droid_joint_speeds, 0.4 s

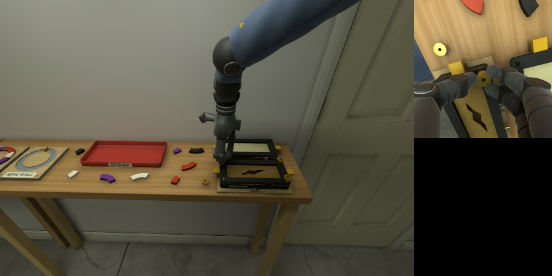R joints 135 13 -138 113 -42 28 -158, 691 -38 950, -1 0 -100, 95 -32 -1, 13, tips 0 -21 176, 15 15 178, -15 14 177. Torso joints 582. Base. Head 2 35. Camera 145 0 1414, 82 3 -58, 3 -100 0

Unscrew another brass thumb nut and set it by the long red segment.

[-0.16, 0.18, 0.35, -0.05, -0.43, -0.02, 0.31, 1.00, 0.000, -0.006, 0.003, 0.000, 0.006, 0.000, 0.000, 0.006, 0.001, -0.002, 0.000, 0.000, 0.000, 0.00, 0.00]
